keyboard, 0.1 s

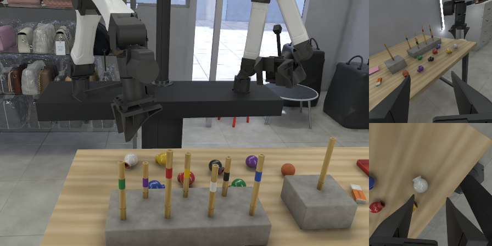R -137 370 739, 14 99 0, -46 7 88, 58. L 279 250 1014, -52 21 -83, -82 11 55, 75. Camera 1252, 2 41 91, 100 -5 0

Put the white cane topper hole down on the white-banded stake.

R> d2 r2 s4 k1 q3 j1
